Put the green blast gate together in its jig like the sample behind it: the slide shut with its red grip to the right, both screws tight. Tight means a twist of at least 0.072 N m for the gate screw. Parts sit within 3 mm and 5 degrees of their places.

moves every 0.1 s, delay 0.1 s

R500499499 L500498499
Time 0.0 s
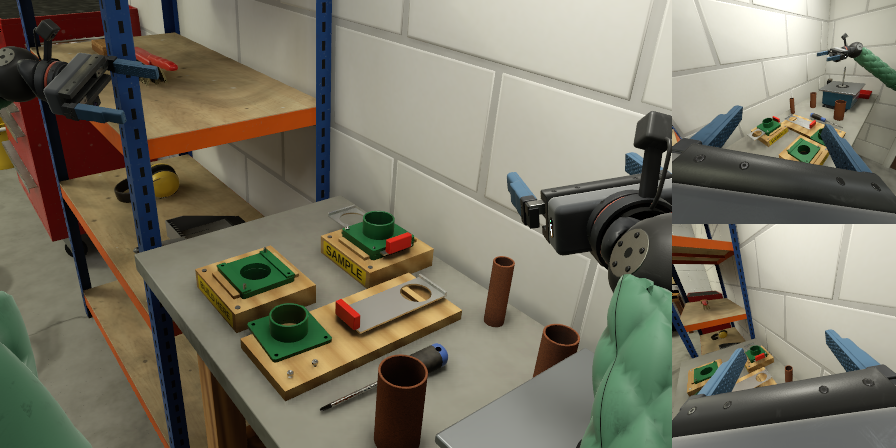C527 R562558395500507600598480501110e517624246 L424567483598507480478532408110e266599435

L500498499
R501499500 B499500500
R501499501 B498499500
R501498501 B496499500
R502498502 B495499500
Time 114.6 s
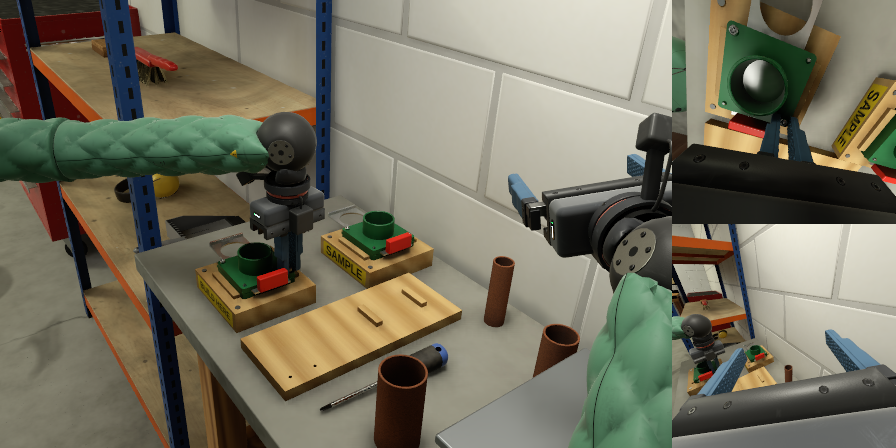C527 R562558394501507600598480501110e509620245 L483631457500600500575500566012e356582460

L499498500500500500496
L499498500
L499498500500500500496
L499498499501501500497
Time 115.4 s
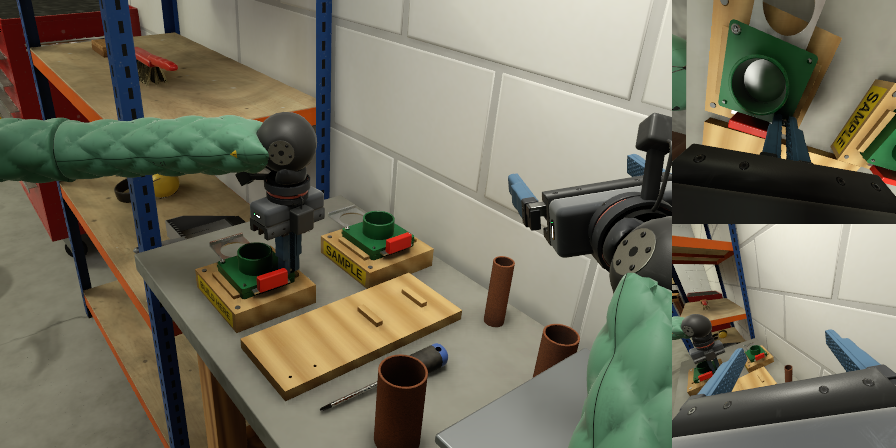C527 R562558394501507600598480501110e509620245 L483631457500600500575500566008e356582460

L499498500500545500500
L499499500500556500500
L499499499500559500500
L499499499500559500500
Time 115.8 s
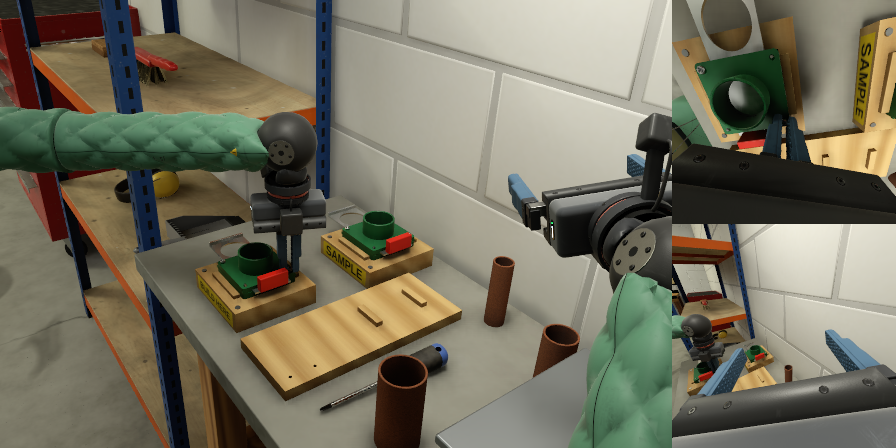C527 R562558394501507600598480501110e509620245 L483631457500600500599500511008e357578462

L499499499500559500500
L499498500500559500500
L499498500500558500500
L499498500500558500500
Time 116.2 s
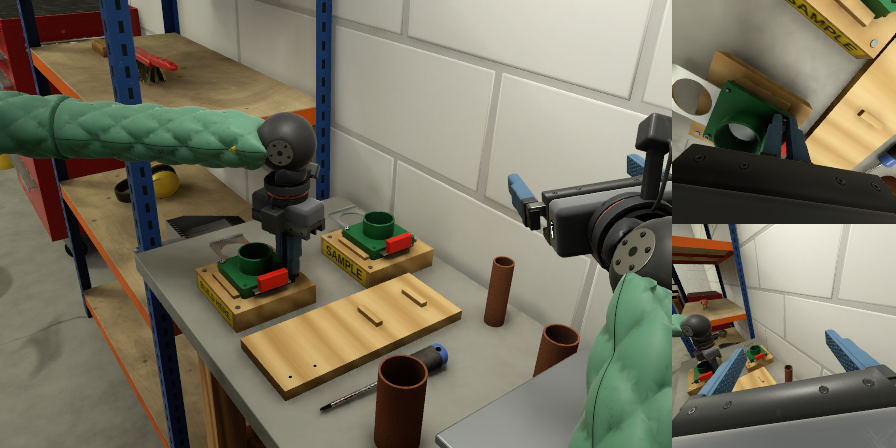C527 R562558394501507600598480501110e509620245 L483631457500600500567500425008e357570465

L499498499500558500500
L499498499500559500500
L499498499500558500500
L499498500500559500500
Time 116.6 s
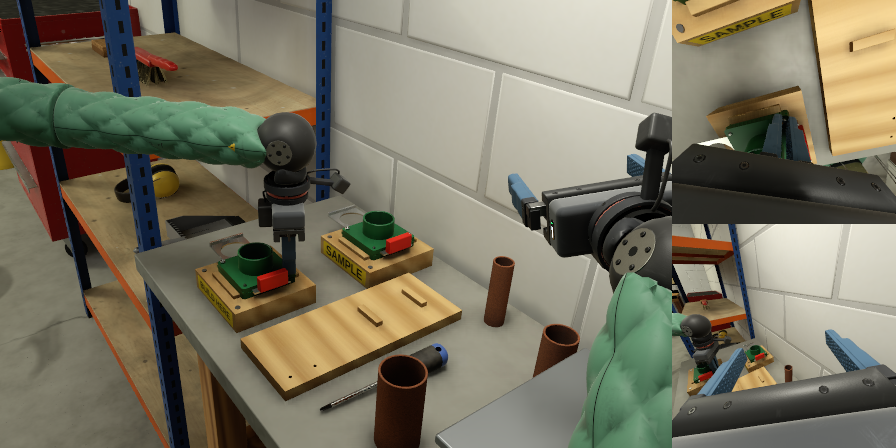C527 R562558394501507600598480501110e509620245 L483631457500600500490500401008e357565467

L500498500500558500500
L499498500500559500500
L499498499500559500500
L499498499500560500500
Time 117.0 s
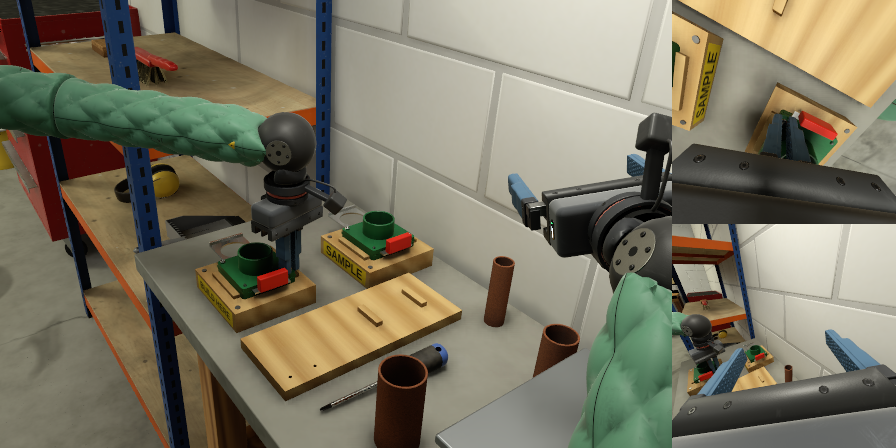C527 R562558394501507600598480501110e509620245 L483631457500600500427500432008e357561468

L499498499500559500500
L499498500500558500500
L499498500500558500500
L499498500500559500500
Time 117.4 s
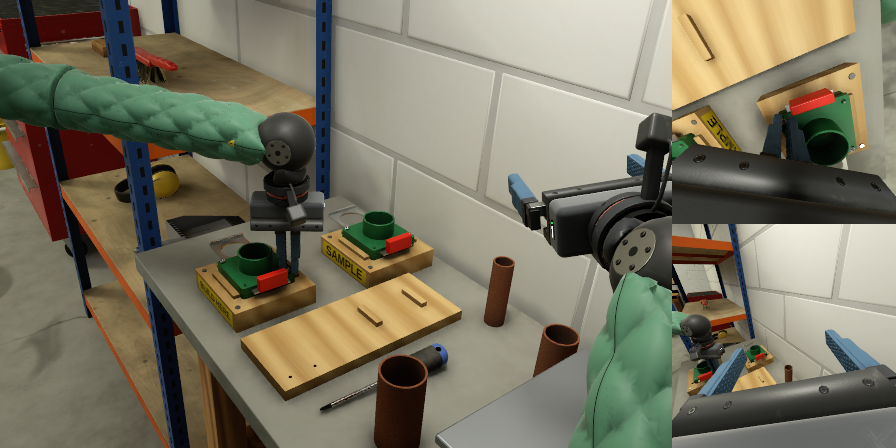C527 R562558394501507600598480501110e509620245 L483631457500600500400500509008e358557470

L499499499500559500500
L500498499500558500500
L499498500500554500500
L499498500500536500500
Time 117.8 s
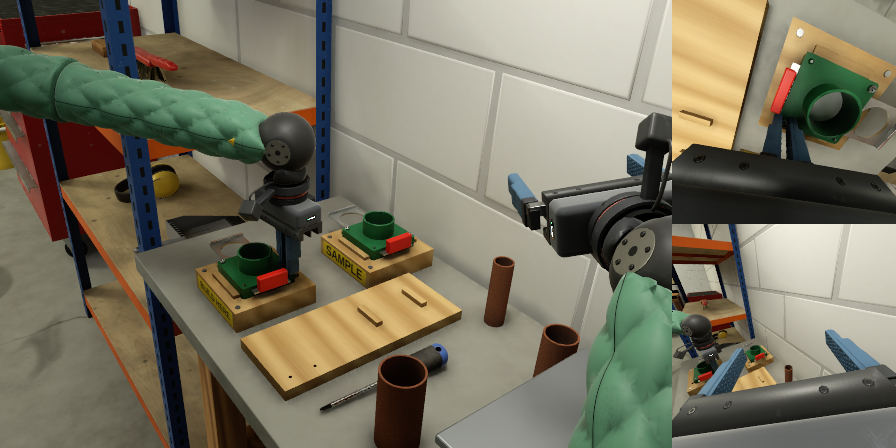C527 R562558394501507600598480501110e509620245 L483631457500600500440500580008e358553471

L499499499500514500504
hold
hold
hold
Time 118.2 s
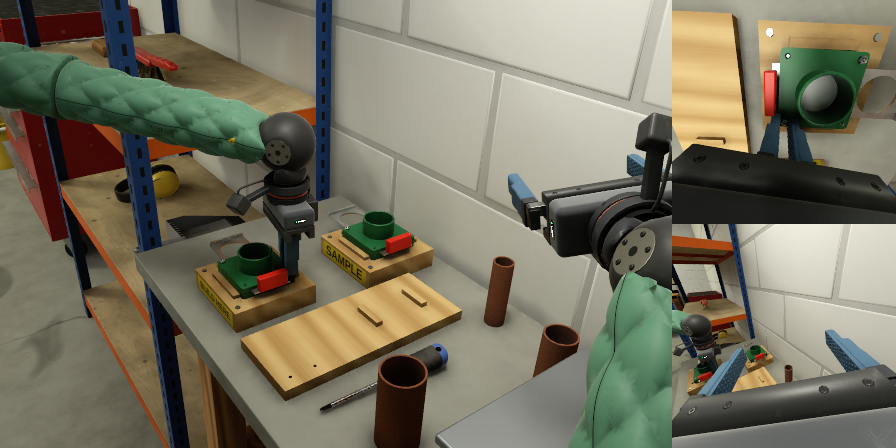C527 R562558394501507600598480501110e509620245 L483631457500600500459500591012e359552471

L499498500
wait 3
L499499499500477500500
L499499499500454500500
L499499499500443500500e505508497
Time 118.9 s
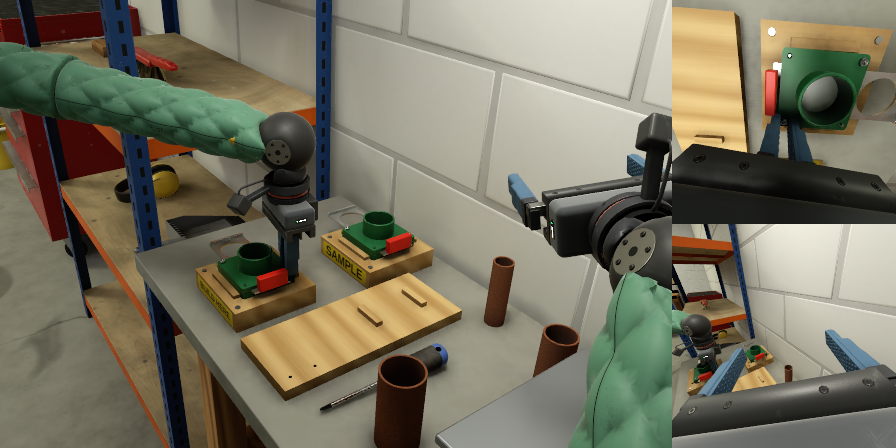C527 R562558394501507600598480501110e509620245 L483631457500600500441500581012e358554470

L500498500500442500500
L500498500500443500500
L499499500500443500500
L499499500500442500500
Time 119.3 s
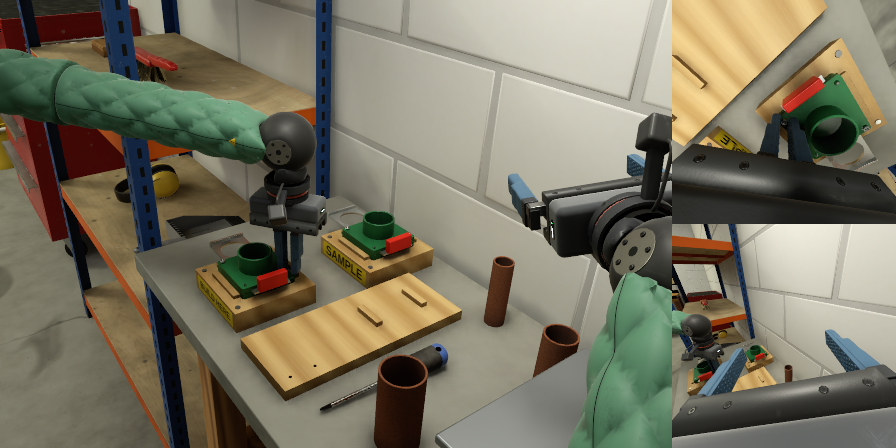C527 R562558394501507600598480501110e509620245 L483631457500600500402500522012e358555470

L499499499500442500500
L499498499500442500500
L499498499500442500500
L499499499500443500500
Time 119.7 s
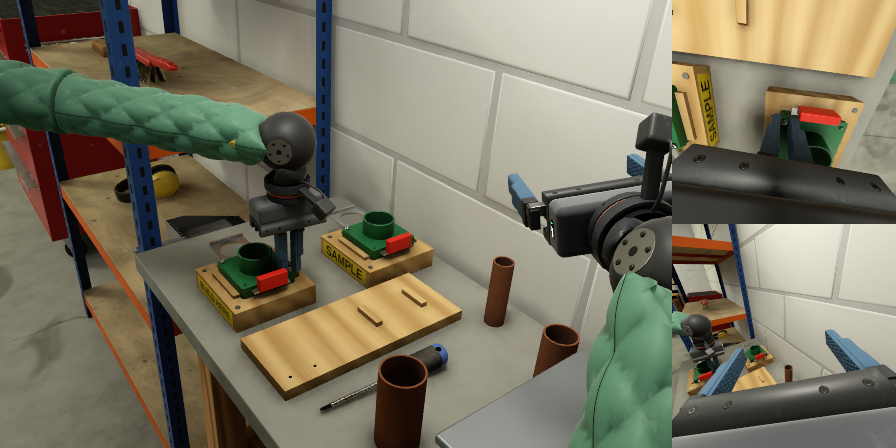C527 R562558394501507600598480501110e509620245 L483631457500600500418500442012e357560469

L500499499501442500500
L500499499501442500500
L499498500500442500500
L499498500500443500500
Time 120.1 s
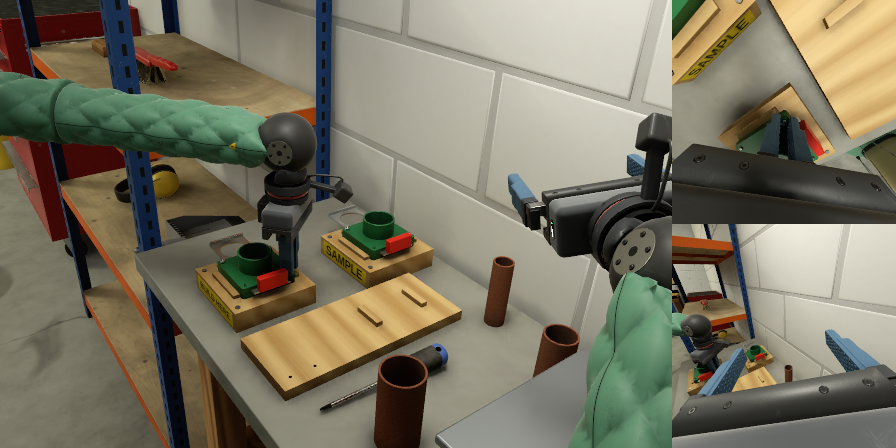C527 R562558394501507600598480501110e509620245 L483631457500600500497500400012e357566467

L499499500500443500500
L499499499501442500500
L499499499501442500500
L499498499500443500500
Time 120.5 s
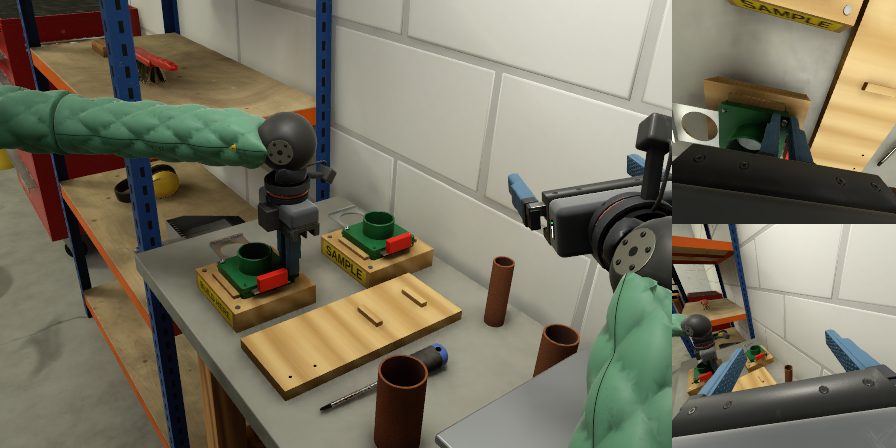C527 R562558394501507600598480501110e509620245 L483631457500600500564500423012e356570465

L499499500500442500500
L499498500500443500500
L499499499500443500500
L500499499500442500500e506514492
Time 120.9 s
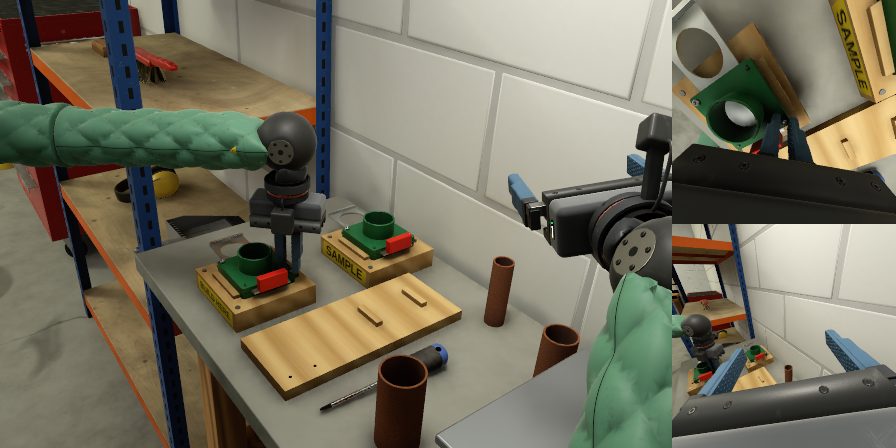C527 R562558394501507600598480501110e509620245 L483630457500600500600500493012e356576463

L499499499500445500500
L499498500501466500500
L499499500500486500500
L499498500500498500500
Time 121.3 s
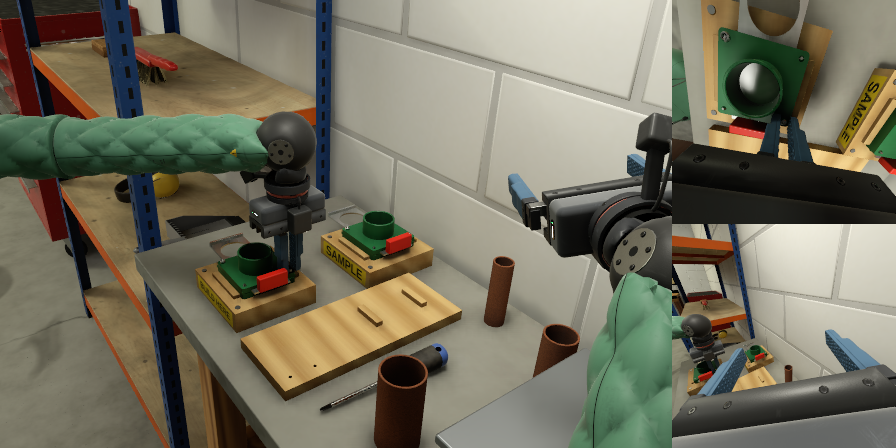C527 R562558394501507600598480501110e509620245 L483631457500600500579500561012e356581461

L499498500500500500496
hold
L499498500500500500496
L499499499500500500497
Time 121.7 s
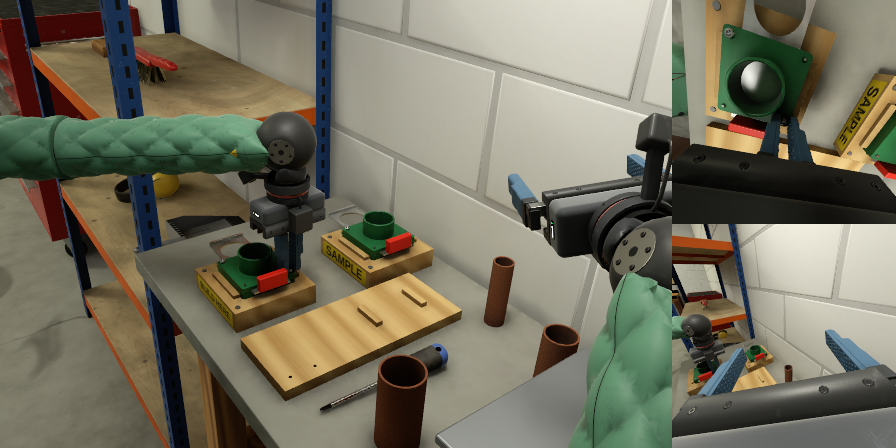C527 R562558394501507600598480501110e509620245 L483630457500600500579500562008e356581461

hold
hold
L499499500500504500500
L499499500500523500500
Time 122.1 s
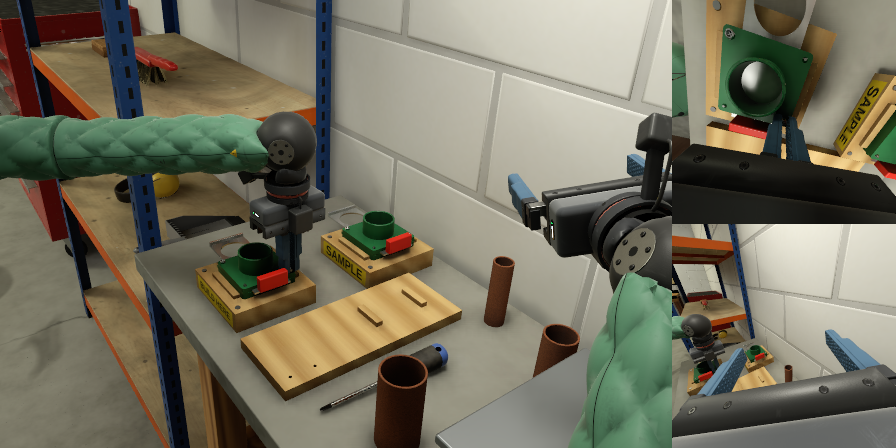C527 R562558394501507600598480501110e509620245 L483630457500600500579500561008e356581461

L499499500500544500500
L499499500500556500500
L499499500500557500500
L499499499500557500500
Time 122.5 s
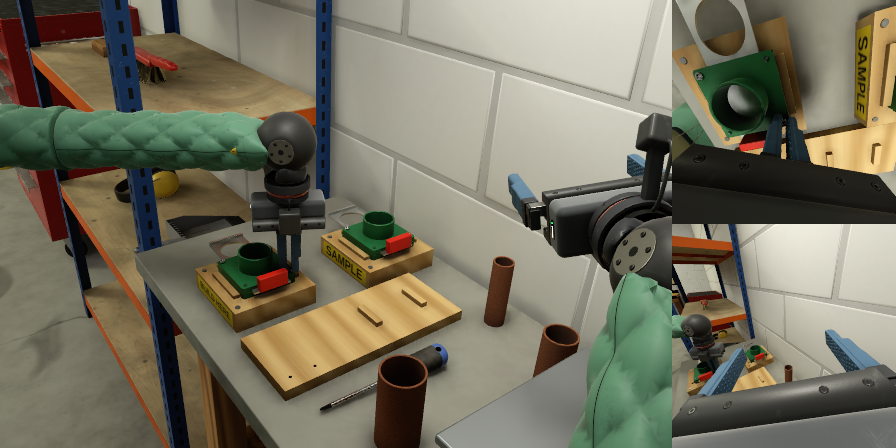C527 R562558394501507600598480501110e509620245 L483630457500600500600500504008e356577463

L499499499500557500500
L499499499500559500500
L499499500500557500500
L499499500500558500500
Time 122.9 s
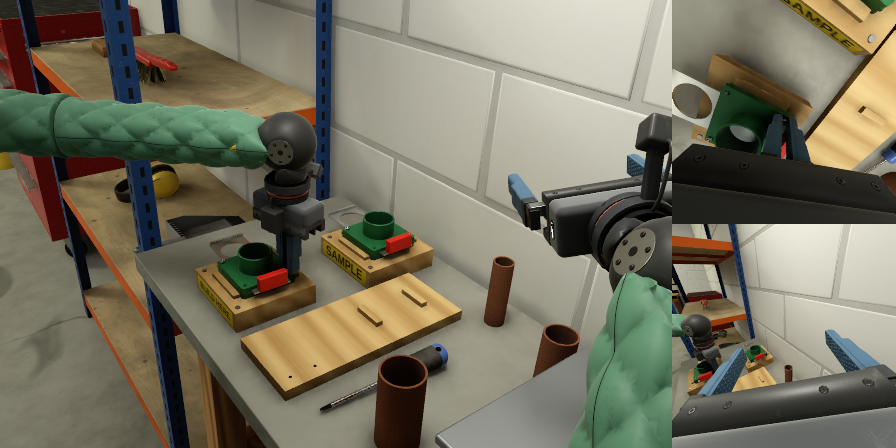C527 R562558394501507600598480501110e509620245 L483631457500600500571500430008e357571465

L499499500500558500500
L499499500500557500500
L499499500500558500500
L499499500500558500500
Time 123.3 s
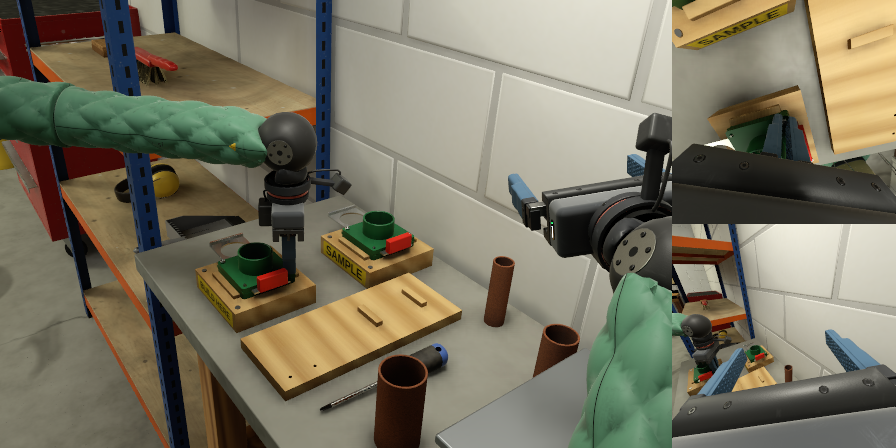C527 R562558394501507600598480501110e509620245 L483631457500600500487500401008e357564467

L499499499500559500500
L499499499500558500500
L499499499500557500500
L499499499499557500500
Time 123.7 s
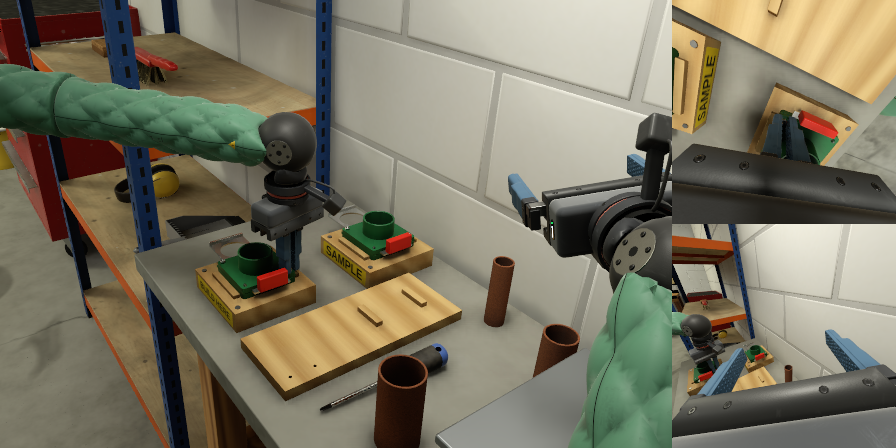C527 R562558394501507600598480501110e509620245 L483631457500600500424500435008e357561469

L499499499499557500500
L499499500500557500500
L499499500500557500500
L499499500500557500500
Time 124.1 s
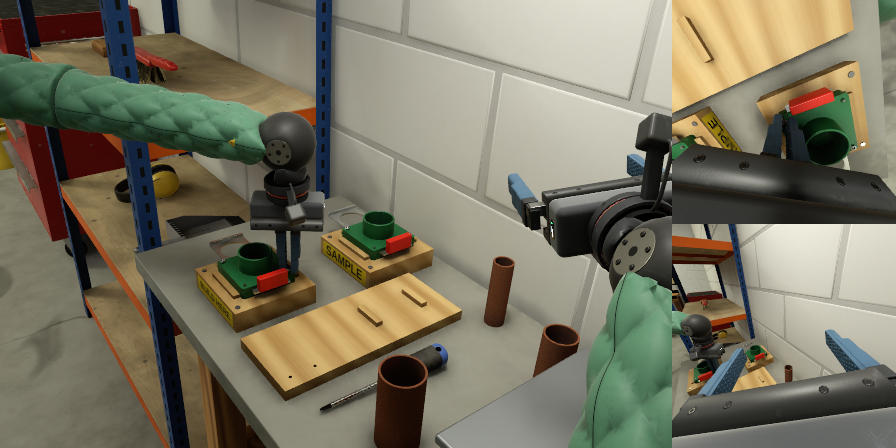C527 R562558394501507600598480501110e509620245 L483631457500600500401500512008e358557470

L499499500500557500500
L500499500500557500500
L500499500500554500500
L499499500500535500500
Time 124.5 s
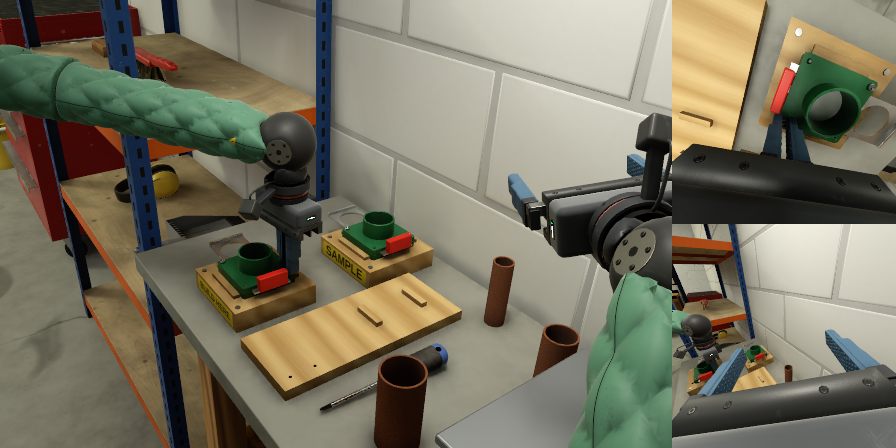C527 R562558394501507600598480501110e509620245 L483631457500600500448500586008e359552471

L499499499500514500504
hold
hold
hold
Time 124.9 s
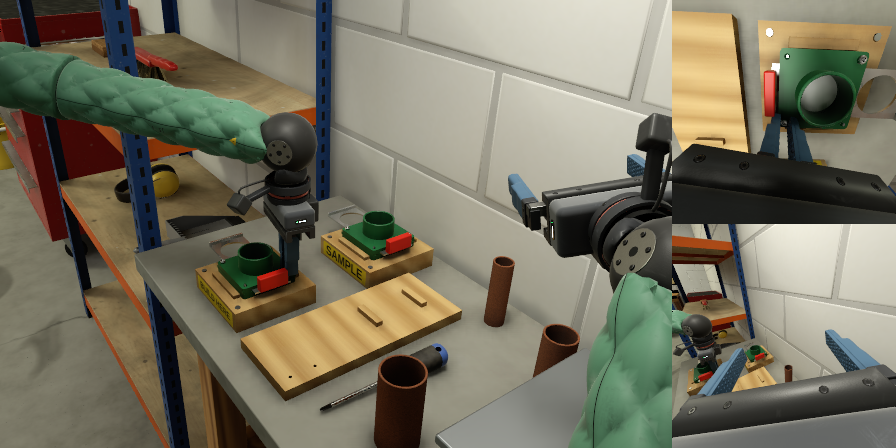C527 R562558394501507600598480501110e509620245 L483631457499600500459500591012e359552471

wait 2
L499495500500492499500
L499493500500481499500e505500499
L499494500500465500500
L499497500500451500500
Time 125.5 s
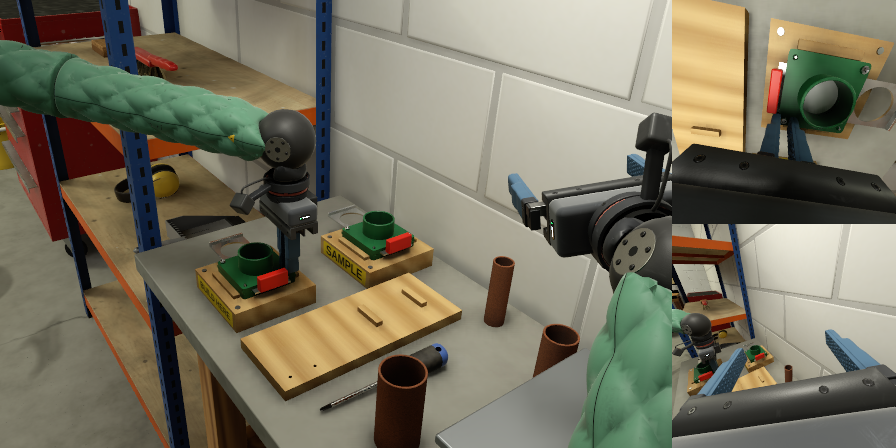C527 R562558394501507600598480501110e509620245 L483629457500600499444501583012e358552471

L499499499500444500500
L499499499500445500500
L500499499500465500500
L500498500500485500500
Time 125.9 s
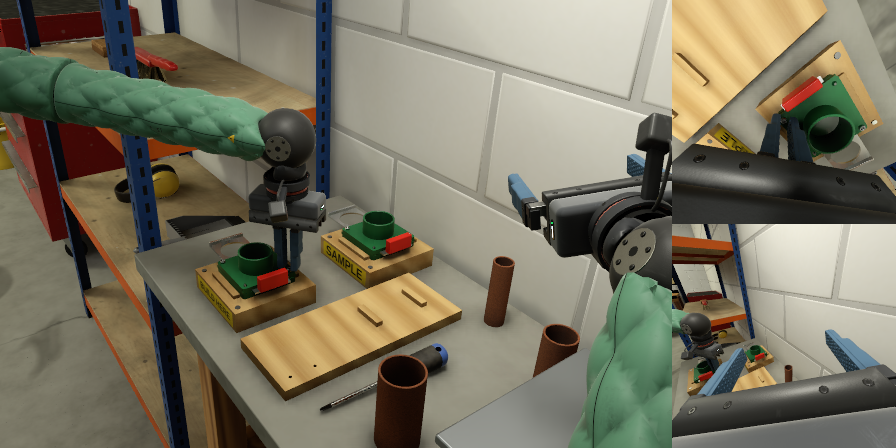C527 R562558394501507600598480501110e509620245 L483629457500600500402500522012e358554470

L499498500
L499499500500500500496
L499499499
hold
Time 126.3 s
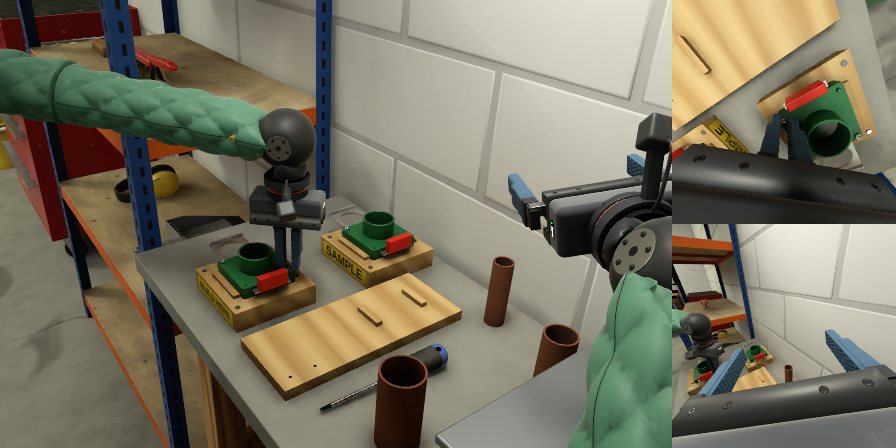C527 R562558394501507600598480501110e509620245 L483629457500600500401500517005e358555470

L499498499500500500497
hold
hold
L499500500
L499504500
